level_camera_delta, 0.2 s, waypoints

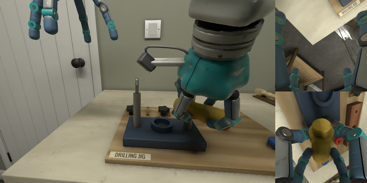R 113 103 212, 15 87 47, 85 -36 39, 40, tips 0 -24 121, 24 0 122, 0 29 123, -29 0 123. L -119 -35 256, 0 100 0, 100 0 5, 126, tips 0 73 123, 73 0 123, 0 -73 123, -73 0 123. Base. Camera 215, 0 30 96, 100 0 0

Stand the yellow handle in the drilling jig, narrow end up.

R488495505516522516485t499515493i477504489m495467482r532504483 L500500500500500500500 B500500500
